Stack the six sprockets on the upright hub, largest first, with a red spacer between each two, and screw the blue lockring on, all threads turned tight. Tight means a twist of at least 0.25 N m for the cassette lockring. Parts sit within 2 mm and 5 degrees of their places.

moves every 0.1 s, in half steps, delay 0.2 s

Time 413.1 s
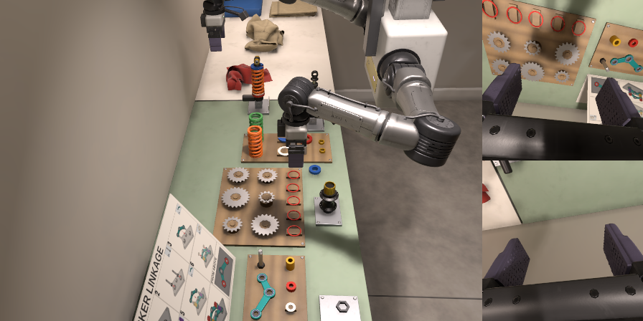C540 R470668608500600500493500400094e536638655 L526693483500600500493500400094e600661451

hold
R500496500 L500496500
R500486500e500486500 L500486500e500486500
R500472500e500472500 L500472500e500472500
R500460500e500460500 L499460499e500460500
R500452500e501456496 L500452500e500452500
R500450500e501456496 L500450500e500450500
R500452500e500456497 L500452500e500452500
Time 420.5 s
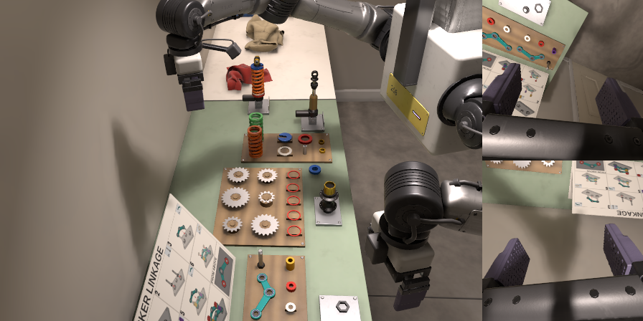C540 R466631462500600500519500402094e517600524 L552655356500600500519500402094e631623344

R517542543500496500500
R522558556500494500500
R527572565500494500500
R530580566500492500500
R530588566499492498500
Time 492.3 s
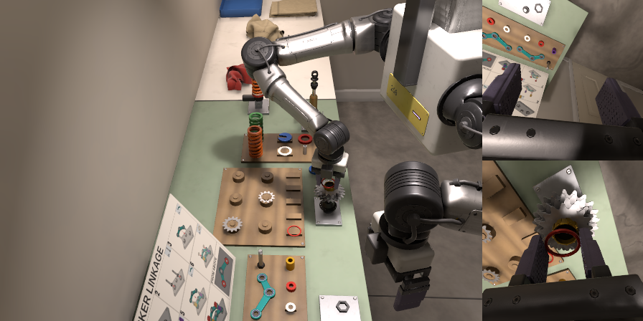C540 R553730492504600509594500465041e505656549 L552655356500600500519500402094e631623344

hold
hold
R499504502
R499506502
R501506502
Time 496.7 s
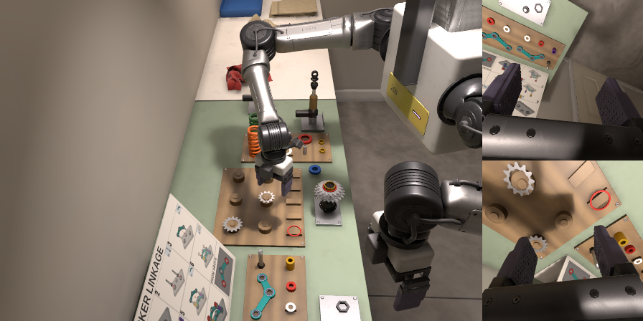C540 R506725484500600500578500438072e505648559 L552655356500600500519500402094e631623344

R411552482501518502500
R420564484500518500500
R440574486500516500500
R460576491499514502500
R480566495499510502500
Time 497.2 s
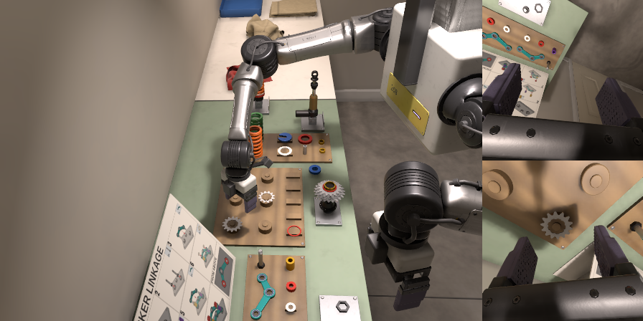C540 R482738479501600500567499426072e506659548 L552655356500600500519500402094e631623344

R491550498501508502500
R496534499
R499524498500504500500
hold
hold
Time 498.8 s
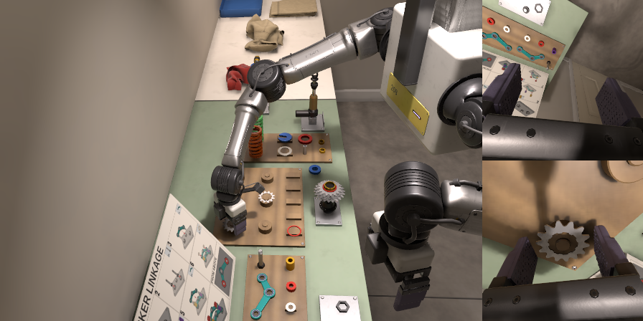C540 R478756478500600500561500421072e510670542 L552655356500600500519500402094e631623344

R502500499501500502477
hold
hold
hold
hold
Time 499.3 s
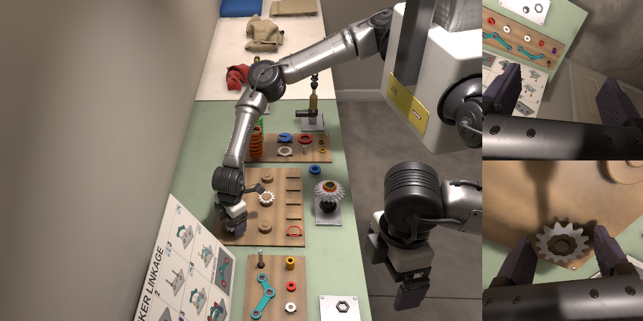C540 R478756478500600500561500421061e510670542 L552655356500600500519500402094e631623344

hold
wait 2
R500492500
R500480500
R504462501499502498500
R511446503501504498500
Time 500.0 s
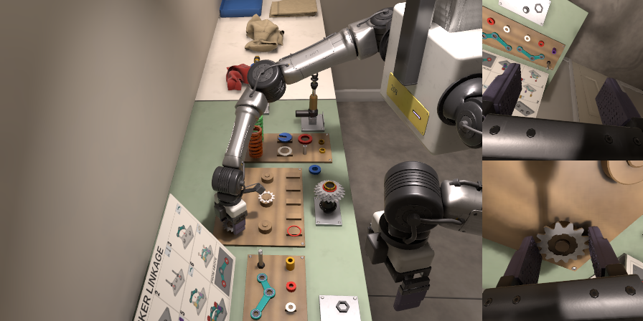C540 R478754478499600500561500421060e509669543 L552655356500600500519500402094e631623344

R531432508501504498500
R555426511501506498500
R577434515503508495500
R590446518503508495500e491454540
R599460519503506495500
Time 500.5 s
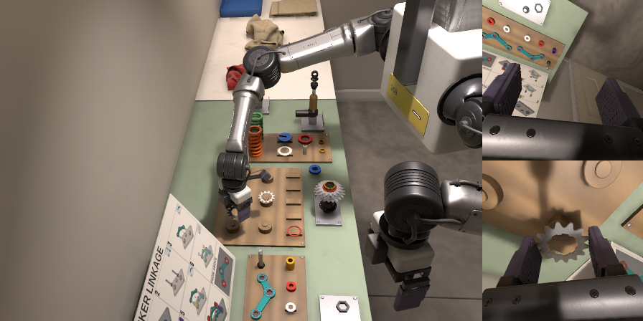C540 R489738480501600501557500418060e506657552 L552655356500600500519500402094e631623344

R602470522503506495500
R606478521503508495500
R608484521503508495500
R608488521503508495500
R606492521503506495500
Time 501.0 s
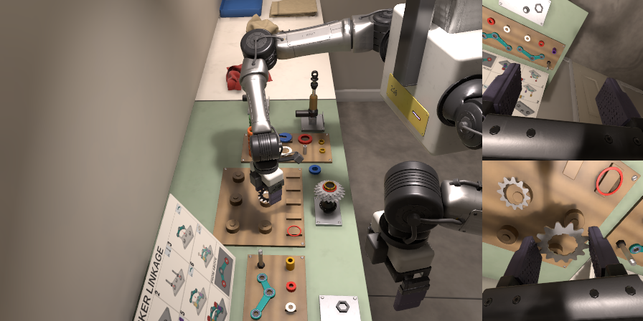C540 R512730485504600503553500415060e505652559 L552655356500600500519500402094e631623344

R608494521501506498500
R606498519501508498500
R599500517501508496500
R588504516503506495500e501518483
R566506512
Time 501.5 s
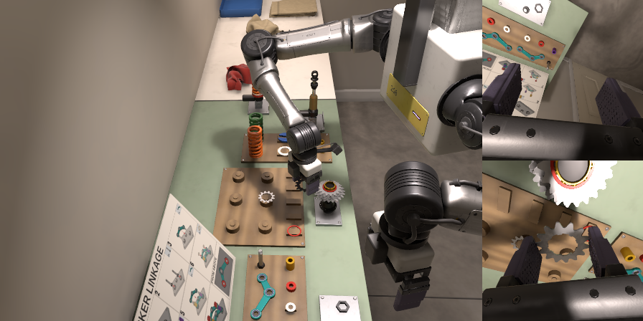C540 R542729491507600504546500411060e506655559 L552655356500600500519500402094e631623344

R544510508501502498500
R524514505
R511514503
hold
R500504500500502500500
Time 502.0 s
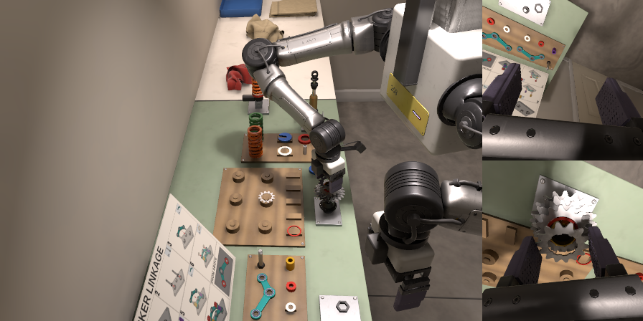C540 R553731493509599505545500411060e506659556 L552655356500600500519500402094e631623344

hold
hold
R500504500
R500506500
R500506500
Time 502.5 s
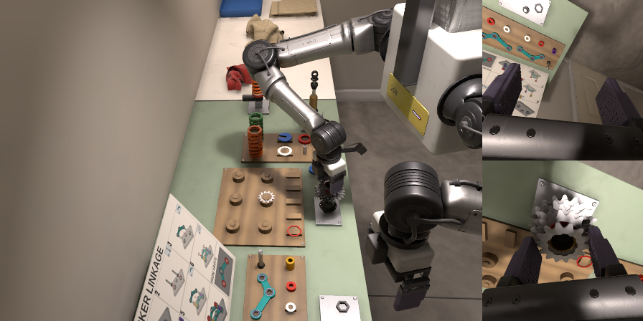C540 R553732493509599504544500410060e507660556 L552655356500600500519500402094e631623344

R502504499
R502502501
R505502503
R505502503497500505500
R502504501496500507500
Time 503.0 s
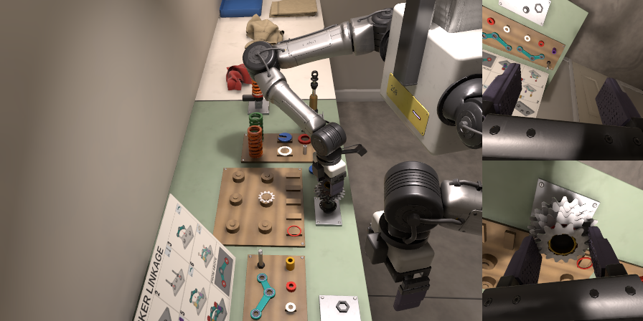C540 R553733493509599504544500410060e507661556 L552655356500600500519500402094e631623344

R502506499495500510500
R502506499495500512500
R500506500496500509500
hold
R500504500
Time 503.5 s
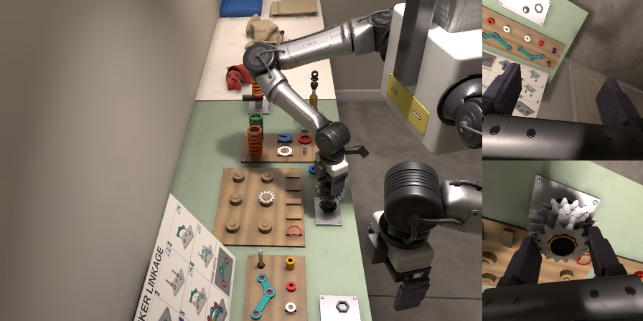C540 R553734493500600500544500410060e507662555 L552655356500600500519500402094e631623344

hold
hold
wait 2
R498502501500500500510
R498502501500500500508
R500502500
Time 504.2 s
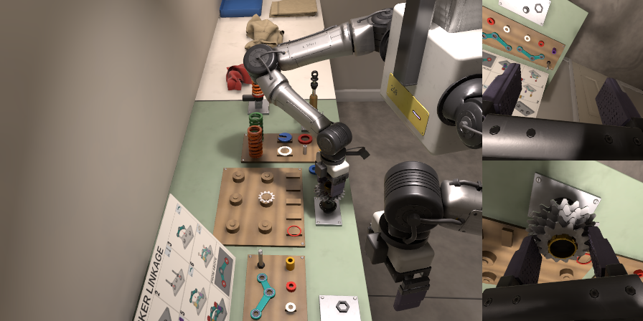C540 R553735493500600500544500410060e507663555 L552655356500600500519500402094e631623344

hold
hold
hold
hold
hold
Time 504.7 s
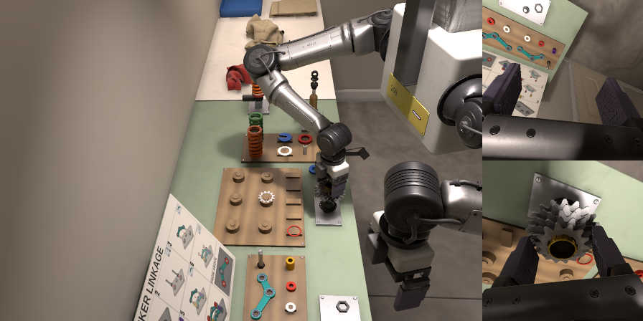C540 R553735493500600500544500410068e507663555 L552655356500600500519500402094e631623344

R500492500
R498482499500500500486
R494468495
R486460489500502500500
R465464473500506500500
R444474456500508500500
R428486444500508500500
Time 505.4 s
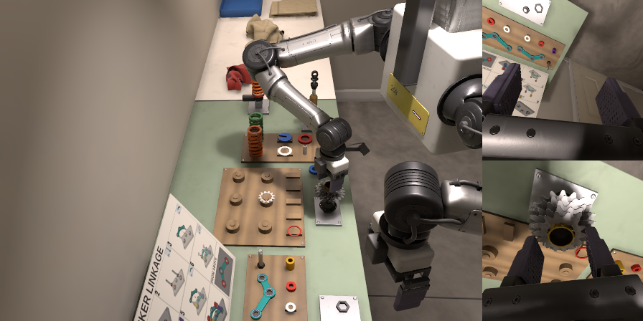C540 R551729491500600500543500410054e506657555 L552655356500600500519500402094e631623344

R421498437500506500500
R424514439500506500500
R430532445498508501500
R446560457498508501500
R460582470500508500500
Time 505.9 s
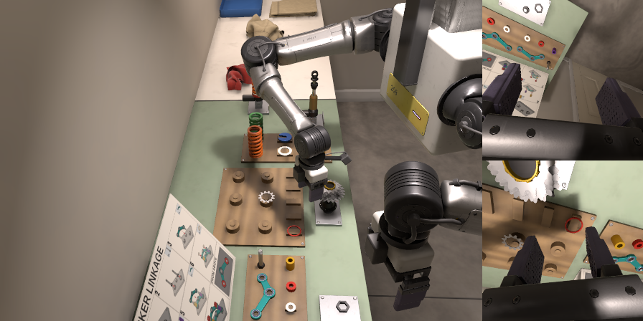C540 R533728477500600500537500407054e506656548 L552655356500600500519500402094e631623344

R478590481500506500500
R489584491499506502500
R497566497499504502500
R500546500500504500500
R498530501
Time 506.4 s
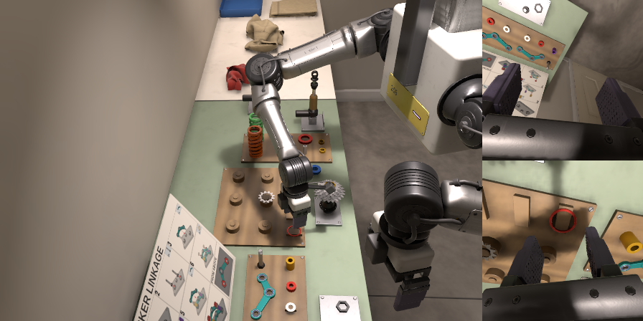C540 R525748471500600500531500405054e509668543 L552655356500600500519500402094e631623344

R498522501
R500512500
hold
hold
R500506500
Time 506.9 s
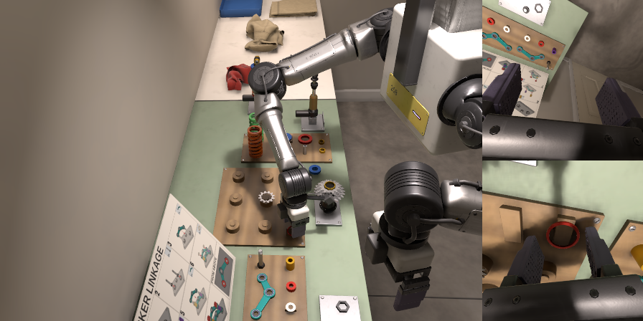C540 R525754471500600500530500404054e510671542 L552655356500600500519500402094e631623344

R500512500
R500514500
R500514500
R500512500
R502508499
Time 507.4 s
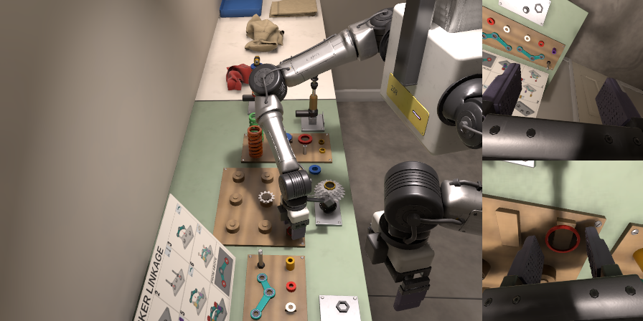C540 R525757471500600500530500404054e511673542 L552655356500600500519500402094e631623344

R500504500
hold
hold
R500500500500500500477
hold
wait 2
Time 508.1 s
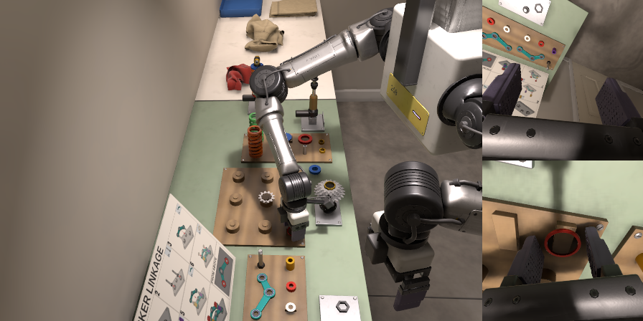C540 R525758471500600500530500404054e511674542 L552655356500600500519500402094e631623344

hold
hold
hold
hold
R500492500
R502480499
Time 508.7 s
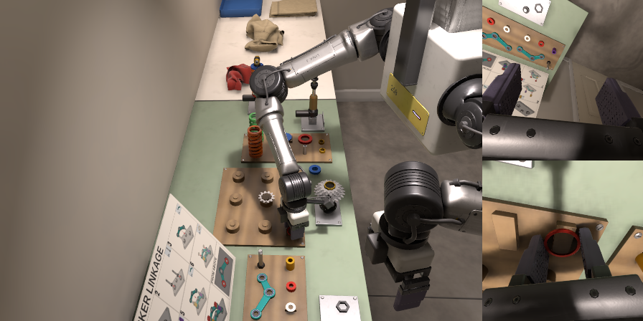C540 R525758471500600500530500404041e511674542 L552655356500600500519500402094e631623344

R502464501
R504450505501500498500e487464506
R512430511501500496500
R524416518502500493500
R541418532
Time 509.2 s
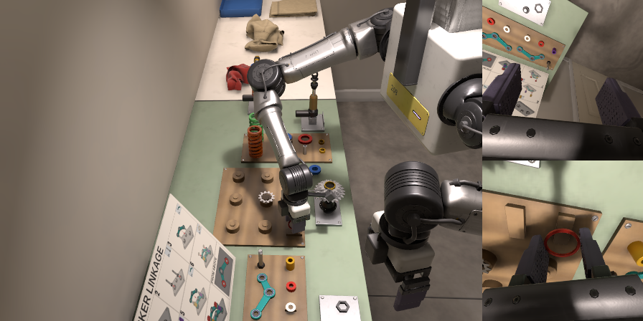C540 R527745472502600500529500404041e508667544 L552655356500600500519500402094e631623344

R556428544502500493500
R568446555502500493500
R574464560502500493500
R575482557502500493500
R567492551
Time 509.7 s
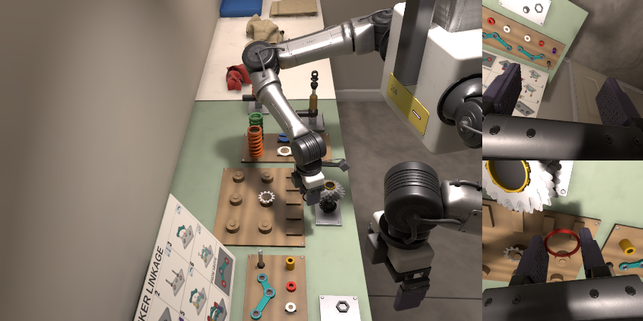C540 R543730485507600502530499404041e506658553 L552655356500600500519500402094e631623344

R551500539503500495500
R536504529
R519510515
R509512508
hold
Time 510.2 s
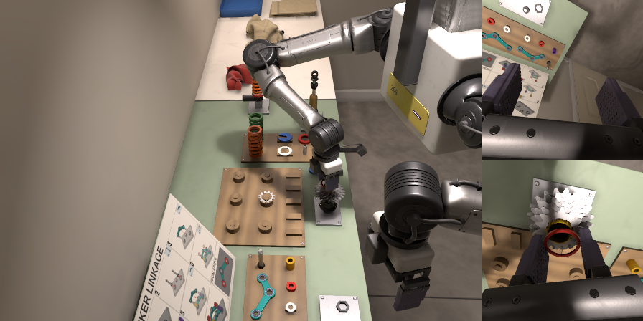C540 R552730493510599503529500404041e507661558 L552655356500600500519500402094e631623344

R500504500
hold
hold
R500504500
R500506500
R500506500
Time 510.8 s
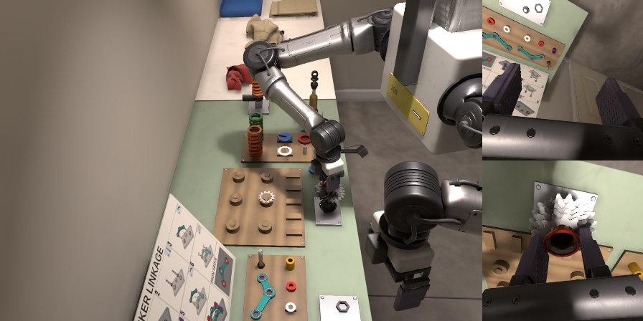C540 R553732493510599503529500404041e507662558 L552655356500600500519500402094e631623344

R502504499
R504502501
R505502503
R505502503499500504500
R502504501498500509500
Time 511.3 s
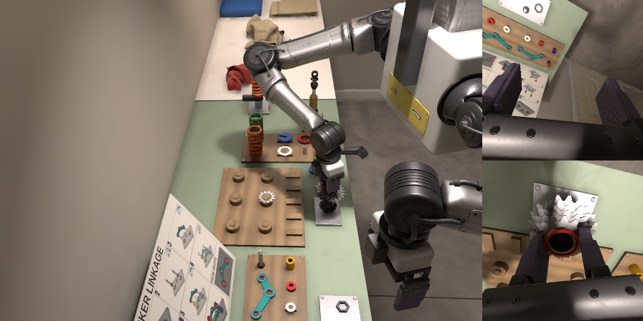C540 R553733493510599503529500404041e507663558 L552655356500600500519500402094e631623344

R502506499497500511500
R502506499495500512500
R500506500496500509500
R498506501
hold
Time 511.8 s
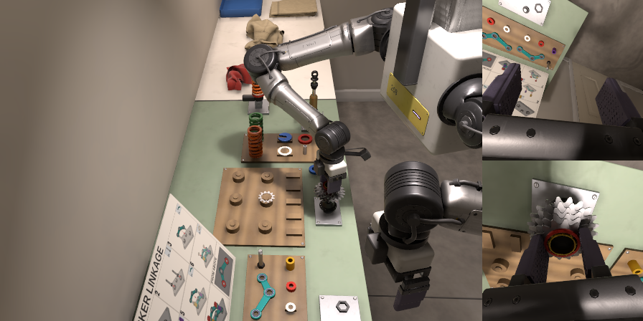C540 R553734493501600500529500404041e508664557 L552655356500600500519500402094e631623344

hold
R499500498
hold
R499500498500500500510
R500500500500500500509
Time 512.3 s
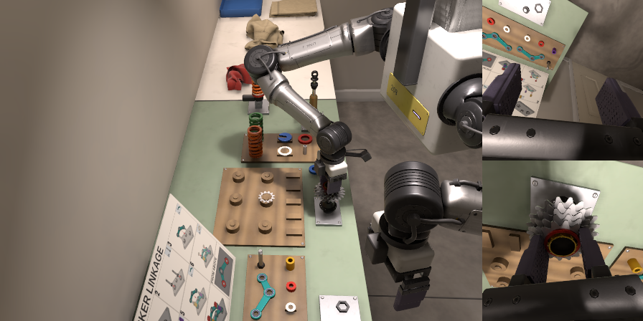C540 R553734493500600500529500404041e508664556 L552655356500600500519500402094e631623344

hold
hold
hold
hold
hold
hold
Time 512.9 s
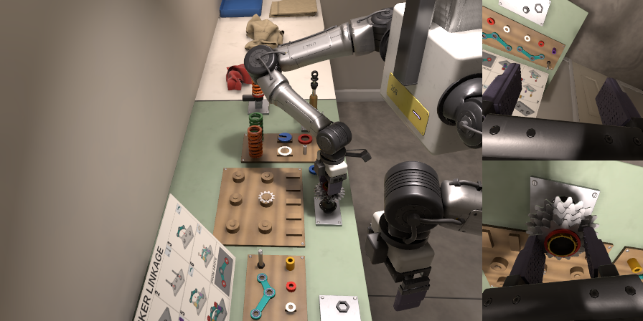C540 R553734493500600500529500404050e508664556 L552655356500600500519500402094e631623344

R500492500500500500514
R498482501e495482497
R487472504
R471470508500498500500
R442478517500496500500
R417490524500494500500
R401502526500494500500
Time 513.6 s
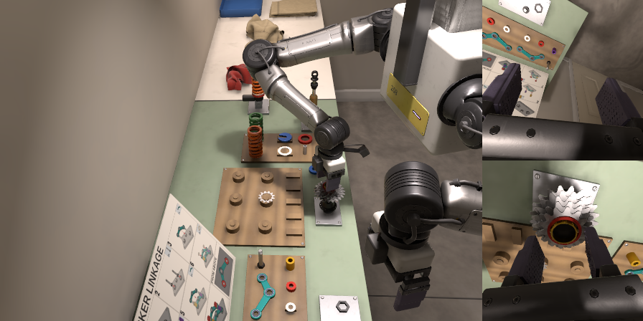C540 R547729494500600500531500405064e506657561 L552655356500600500519500402094e631623344

R398510528500494500500
R400518527500496500500
R402526528500496500500
R408540527500494500500
R415552523500494500500e505512509
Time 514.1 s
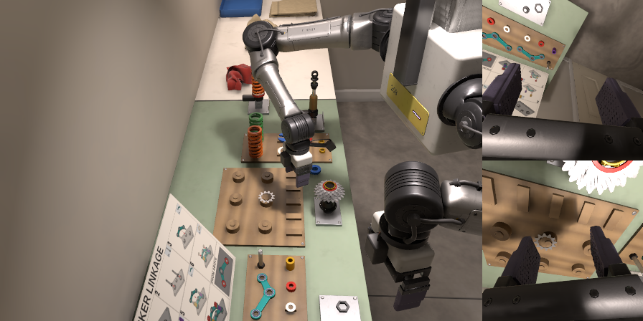C540 R524731501500600500535500406064e508651575 L552655356500600500519500402094e631623344

R434566517501494502500e503524497
R455570511501494502500e504534491
R477562507e504532491
R489544505498498501500
R496530501
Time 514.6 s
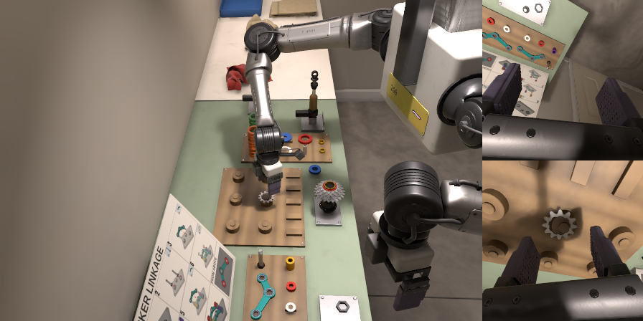C540 R506747506500600500540500408064e509658575 L552655356500600500519500402094e631623344

R500522500
hold
R500502500
hold
R500500500
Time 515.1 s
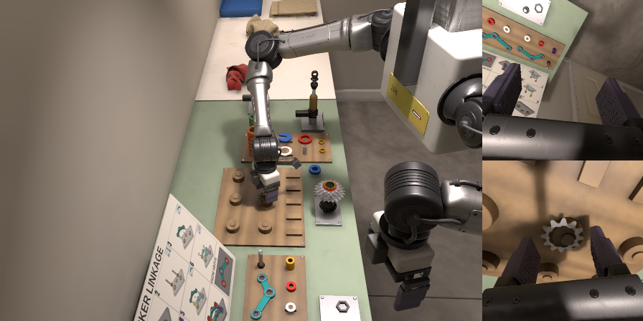C540 R506752506500600499540499408064e509660574 L552655356500600500519500402094e631623344

R500502500
R500506500502498499500
R500512500
R500514500500498500500
R500514500
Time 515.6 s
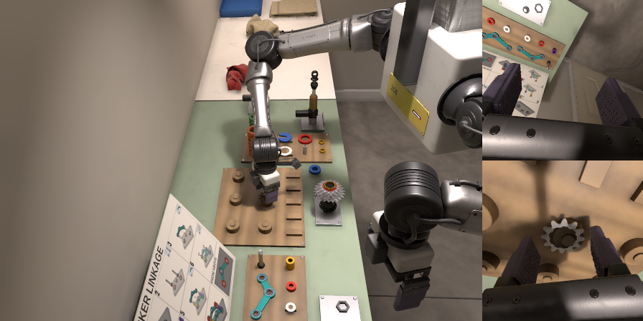C540 R506753506500600500541500409064e509661573 L552655356500600500519500402094e631623344

R500512500
R500508500
R500504500
hold
R500500500500500500477
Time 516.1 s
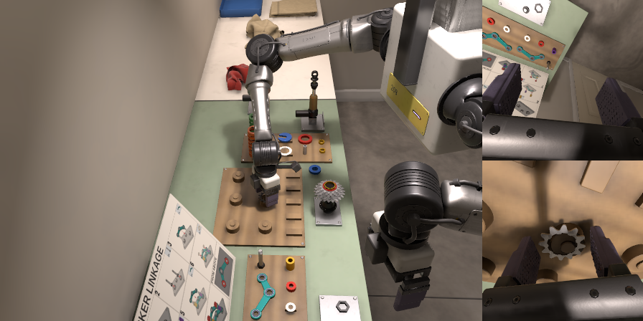C540 R506756506500600500541500409064e510663573 L552655356500600500519500402094e631623344

R500500500
hold
hold
hold
hold
hold
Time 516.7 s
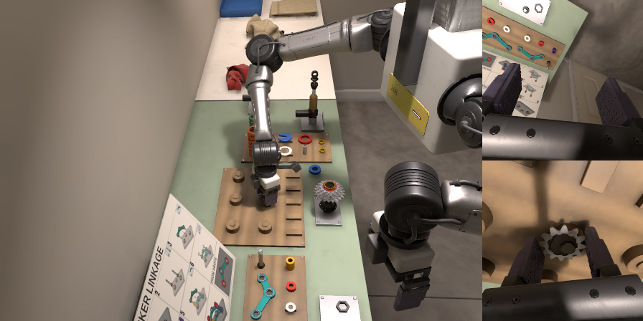C540 R506756506500600500542500409052e510663573 L552655356500600500519500402094e631623344

hold
R499492502
R501482502
R502464499
R508448498501498498500
R522430491503498497500
R540420488503500495500
